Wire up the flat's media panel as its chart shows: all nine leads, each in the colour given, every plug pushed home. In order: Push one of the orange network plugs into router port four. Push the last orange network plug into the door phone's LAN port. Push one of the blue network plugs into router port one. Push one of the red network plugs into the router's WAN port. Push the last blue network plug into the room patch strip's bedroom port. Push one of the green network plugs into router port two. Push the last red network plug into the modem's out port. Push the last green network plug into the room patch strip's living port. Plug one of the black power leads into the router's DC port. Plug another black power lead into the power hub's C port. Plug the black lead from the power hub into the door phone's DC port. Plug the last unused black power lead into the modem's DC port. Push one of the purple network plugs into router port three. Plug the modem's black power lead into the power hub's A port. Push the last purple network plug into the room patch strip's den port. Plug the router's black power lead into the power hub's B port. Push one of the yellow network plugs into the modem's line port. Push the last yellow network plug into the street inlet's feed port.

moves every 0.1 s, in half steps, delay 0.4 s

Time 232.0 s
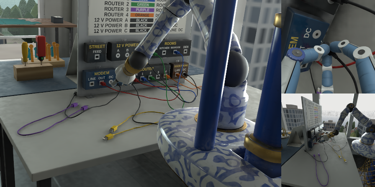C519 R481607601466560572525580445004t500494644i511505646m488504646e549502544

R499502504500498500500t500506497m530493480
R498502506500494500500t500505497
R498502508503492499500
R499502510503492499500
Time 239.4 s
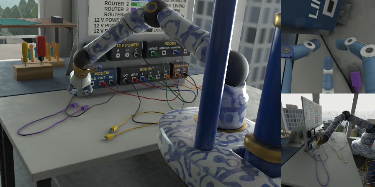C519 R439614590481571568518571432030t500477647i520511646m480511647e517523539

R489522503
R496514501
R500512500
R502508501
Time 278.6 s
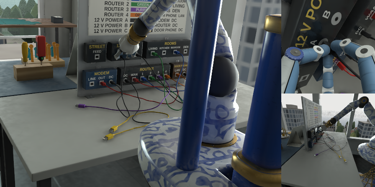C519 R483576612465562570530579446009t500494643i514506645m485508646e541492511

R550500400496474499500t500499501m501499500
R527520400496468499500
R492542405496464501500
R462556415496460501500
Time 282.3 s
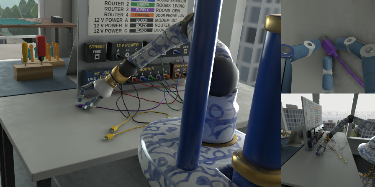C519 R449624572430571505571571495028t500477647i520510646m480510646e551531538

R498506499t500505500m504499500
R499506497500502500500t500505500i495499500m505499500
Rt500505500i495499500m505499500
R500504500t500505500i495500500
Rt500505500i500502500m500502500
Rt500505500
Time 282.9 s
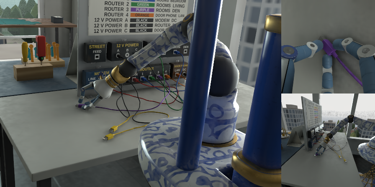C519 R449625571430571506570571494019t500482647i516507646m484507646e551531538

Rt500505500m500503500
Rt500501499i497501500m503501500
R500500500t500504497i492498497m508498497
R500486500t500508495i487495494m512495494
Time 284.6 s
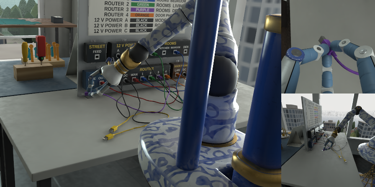C519 R460604551430571507570571494007t500493645i513505646m487505645e564507526

R522494463t500503499i486497493
R514496475
R506500487i485497493
R501500496
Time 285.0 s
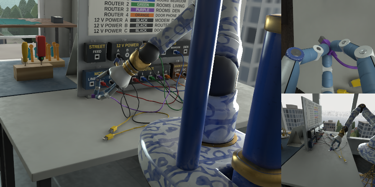C519 R469601536430571507570571494007t500493644i513505646m487505645e573501520

Ri486497493m514497493
hold
hold
hold
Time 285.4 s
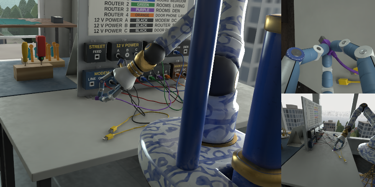C519 R473600530430571507570571494007t500493645i513505646m487505645e576500518

Rt500502499
hold
Ri485497493
hold
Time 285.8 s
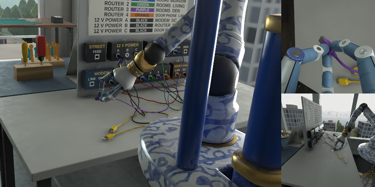C519 R473600530430571506570571494007t500493645i513505646m487505645e576500518

Rm514497493 B500499500
B501493500
B502484500
B503473500
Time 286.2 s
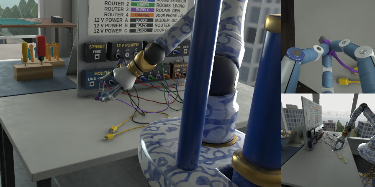C519 R473600530430571506570571494007t500493645i513506646m487505645e576500518

Rt500501499m515498493 B505463500
Ri485497492 B506455500
B507450500
Rt500501500 B507446500
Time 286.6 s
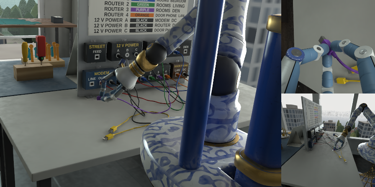C519 R475600531430571506571571494007t500493645i513506646m487505645e579500520

B507443500
B507444500
B507448500
Ri484498492 B506453501
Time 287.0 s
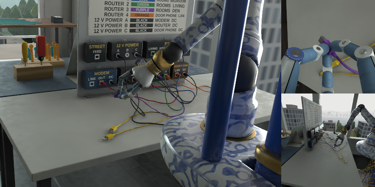C519 R492600542430571506570571494007t500493644i513506646m487506645e595500531

B505460501
B504469500
B503480500
B502490500
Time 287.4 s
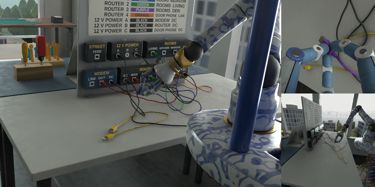C519 R512600556430571506570571494007t500493645i513506646m487506646e616500544

hold
hold
hold
hold
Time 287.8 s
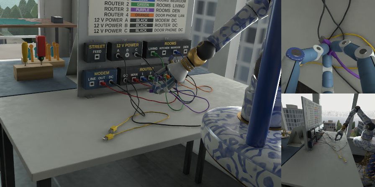C519 R524600563429571506570571494007t500493645i513506646m487506646e628500552

R515488513500502500500t500503499i481495489m519496490
R531476529500506500500t500509495i474492483m526492484
R549466545499512502500t500510494i473491482m527491482
R560460557501516503500t500509495i473491482
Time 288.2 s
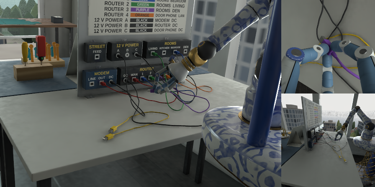C519 R525600564430571506570571494007t500493645i513506646m487506646e628500553

R568460563501518503500m527491482
R569466566501520503500
R571470568501522503500t500507496m527492483
R571474568501524503500
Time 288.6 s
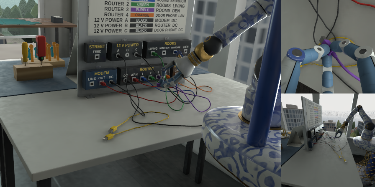C519 R533594572430570511569571489005t500495644i512505645m488505645e634497548

R571478568501526503500i473492482
R571482566501526503500
R573482567501528503500
R573482569503528503500
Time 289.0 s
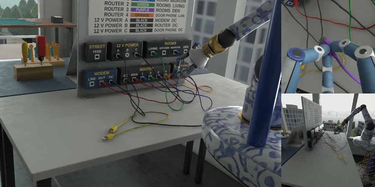C519 R548586587431569523565573479005t500495644i512505645m488505645e645494537

R573482569504528501500
R573482569504528501500t500506497
R568482570504528501500m527492482
R565484573501528503500
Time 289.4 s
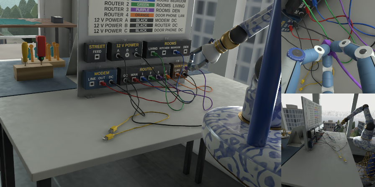C519 R565582602436567537558574467005t500495644i512506645m488505645e650493531

R553486579501526503500
R537488589502524501500t500506497
R512494596503522499500
R486498596504522499500
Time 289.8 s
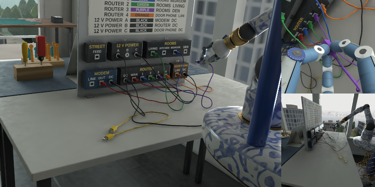C519 R580578618444565551549576457006t500495644i512506645m488505645e652492528

R463502591504520501500i472492482
R450504585502516501500t500505497
R449504574503510499500m528493482
R456504561e440520544
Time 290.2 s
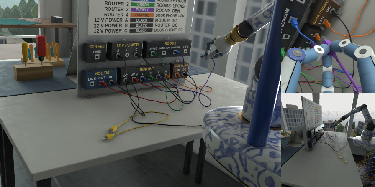C519 R587576639453564561540577450006t500495644i512506645m488505645e646493535

R467504544e459520531
R478502529t500505498e473514521
R488500513500502500500i472493482e484506510
Re495502503
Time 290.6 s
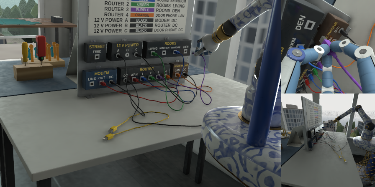C519 R577576657459563566535578448006t500494644i512505645m488505645e630497549

hold
R500500500t500504498
hold
hold
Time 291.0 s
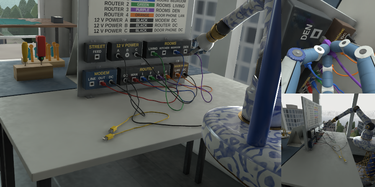C519 R573577663459563566534578447006t500494645i512506645m488505645e624500554

R494500506503496503500
R490498512505494506500
R492498512505496506500
R493498510
R493498508
R493500508
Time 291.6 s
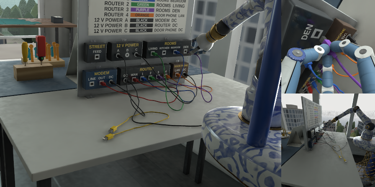C519 R572577663458562566534579449006t500494645i512506645m488505645e625501554

R494500511
R494500511i472493481
R494500506m528493481
hold
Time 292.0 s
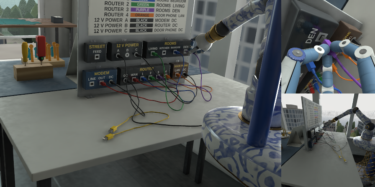C519 R571576666455560567533580451006t500494645i512506645m488505645e626504556

hold
hold
R496500505t500506497i466489474m534489474
R493502508t500507496i465488472m535489472
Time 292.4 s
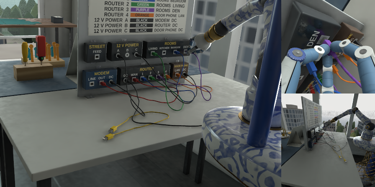C519 R570577667455560567533580451006t500495644i512506645m488506645e625505557

R493502510i467490475m533490475
R489502513
R487504515t500506497
R486504517
R489504515t500505497
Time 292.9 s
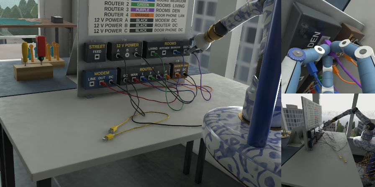C519 R569577668455560567533580451005t500495644i512506645m488506645e624505557

R489502513500500500500t500516488i473484480m527485480
Rt500515489
R490504512
hold
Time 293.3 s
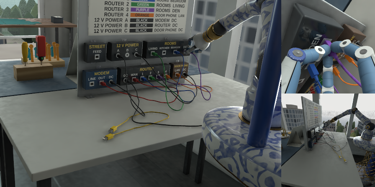C519 R569577669455560567534580451005t500496644i512507645m488506645e622506558

R493504508t500509494i481489489m519489489
R497504501t500502499i495497498m505497498
R502502494t500499500i500501500m500501500
R502502494t500499500i501501500m499501500
R501502496t500499499i501502499m499502499
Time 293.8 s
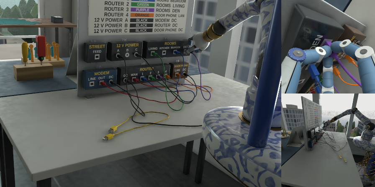C519 R568576669456560567534580450004t500498642i512506645m488506645e622506559

R502502494t500498499m499502499
R506498487t500489501i505505500m494505500
R517490472t500484502i507506501m493505501
R531480453500502500500t500486503
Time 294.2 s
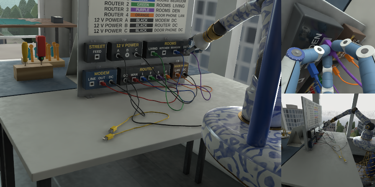C519 R569577669455560567534580451009t500495643i515507646m486507645e623505558

R546476428500506500500i502501501m499501501
R553482410498514499500t500498502i499499501
R552494401496524499500t500499501
R541508397496532499500
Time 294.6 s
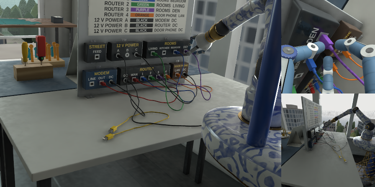C519 R572575664456560567533580451026t500482644i520512646m480511645e626503556

R523520392496538499500e470444434
R508526387494542498500e440444443
R494530387494546498500
R489534389494550498500
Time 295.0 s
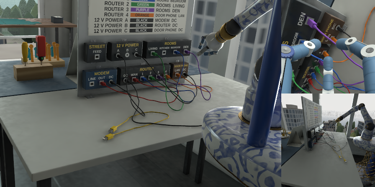C519 R583573644466560572526580446030t500478646i520512647m480512646e634491541

R486534391492552498500
R486532391492554500500
R484532390494556500500
R484534390492556498500
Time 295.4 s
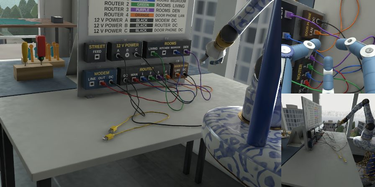C519 R585579620491562578506578438030t500477646i520511647m480511646e625480528

R484534390492554500500
R484534392494554500500e448530551
R484534392494554500500e447538555
R483532394496550501500e443538547
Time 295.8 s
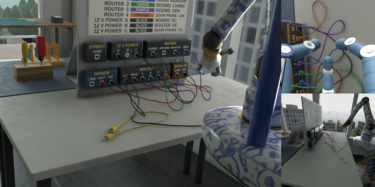C519 R583586596521565573480576438029t500477646i520511647m480511646e611478527

R485530401496546501500
R487530408496540501500e432520508
R490532419496534501500e406492445
R493532429496528501500e394480404
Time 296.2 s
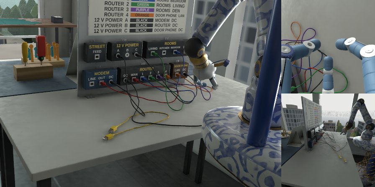C519 R580593571546568557456573448029t500477646i520511647m480511646e600483536

R494530433497524501500e407488402
R500540448497522501500e416506421
R508556467497520503500e416524440
R511554487499514502500e429530459
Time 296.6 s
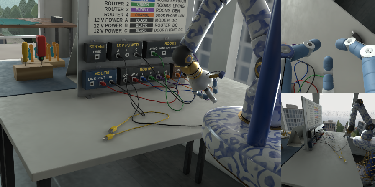C519 R579600552560569541443572461029t500477646i520511647m480512646e583487535

R511540499e451528476
R510524503e474516488
R506510502499500502500
hold
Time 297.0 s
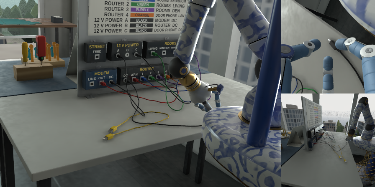C519 R580611542564570531437571469030t500477646i520511647m480512646e563488518

hold
hold
R500504506
R500510515
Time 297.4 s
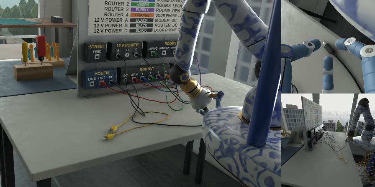C519 R581615542564570530436571470030t500477646i520511647m480512646e556492514

R502518521
R503524524500502500500
R502526520
R502524513
R500518506e482516497
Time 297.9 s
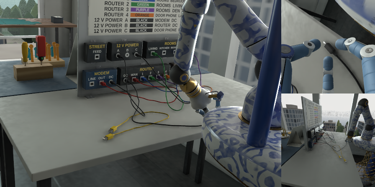C519 R581616544564571530436571470030t500477646i520511647m480512646e555493516

R499514502e483512493
R500510500e489508494
R500508500e491506495
Rm500501501
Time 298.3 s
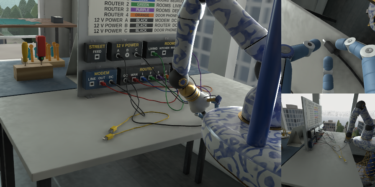C519 R582622548565570529436571471030t500477646i520511647m480512646e551498519

hold
Ri500503500
Rm499504501
Rt500502500i497501500m502502501
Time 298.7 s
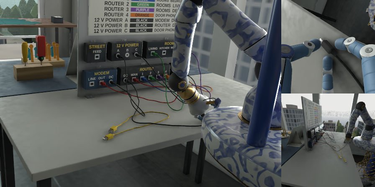C519 R581624548565570529436571471028t500477646i520510646m480510646e549500518

R503504499500496500500t500505500i496500501m504500501
R504506499500494500500
Rt500505500i496500501m504500501e492504491
R502504501t500505500i496500501m504500501
R502504501t500505500i496500500m504500500e494502494
Rt500505500i496500500m505500500e493504489
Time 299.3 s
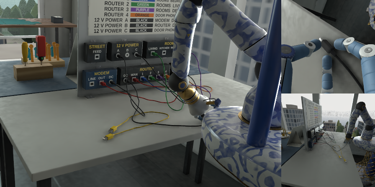C519 R581625548564571530436571470024t500479646i518508646m482508646e548501517

Rt500505500i500502500m501503500
Rt500505500e493504489
Rt500501499i497501499m504501499
R500500500t500504497i492497497m509498497
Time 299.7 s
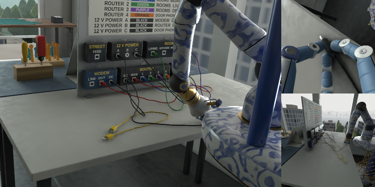C519 R582625548564571531436571469013t500486647i513505646m486505646e547501516

R499488502t500507495i487495494m513495494
R499470502t500508496i487494493m514494493
R495450503t500505498i487494493
R490438505i487495493
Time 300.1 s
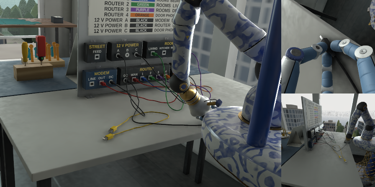C519 R582625548564570531437571469010t500490647i513506646m487505646e546502514

R484442510i486495493
R479456512m514496493
R482470511
R485480508
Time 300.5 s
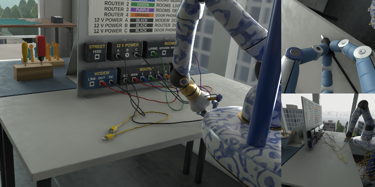C519 R581619549563571531436571469006t500493644i512505646m488504646e551496513

R492490504i486496493
R497496501500498500500m515496492
R500500500t500503498
hold
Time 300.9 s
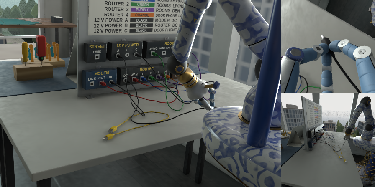C519 R577609551563571531436571469006t500493645i512505646m488504646e559489511

Rm515497492
hold
R492494506500498500500t500508496i480492488m521493487
R475484513500490500500t500512494i475490484m525491483
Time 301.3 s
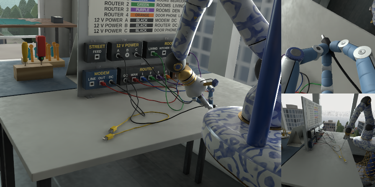C519 R576607551563571532436571468006t500493645i512505646m488504646e559488511

R455474524500478500500t500512493i475490483m526491482
R437462533501466498500t500511494
R430456537503458499500t500510494i475490483
R430458537502454501500
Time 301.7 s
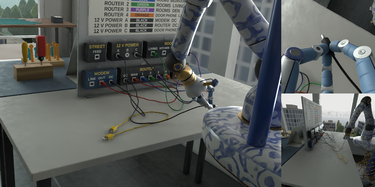C519 R575607552563571532437571468005t500493644i512505646m489504646e559488511

R435462534502452501500m526491482
R440464531503450499500
R442464530503450499500
R445466529502450501500
